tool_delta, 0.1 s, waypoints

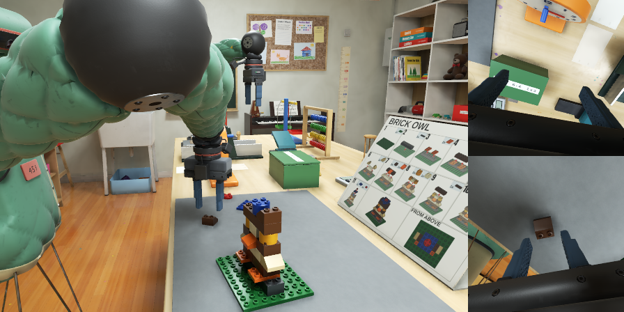R -66 296 761, 0 100 -1, 95 0 -32, 45. L 71 64 1205, 0 100 0, -26 0 97, 110. Camera 358, 0 22 98, 100 1 0

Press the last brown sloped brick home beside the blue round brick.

R504497502500501500500 L500500500500500500500
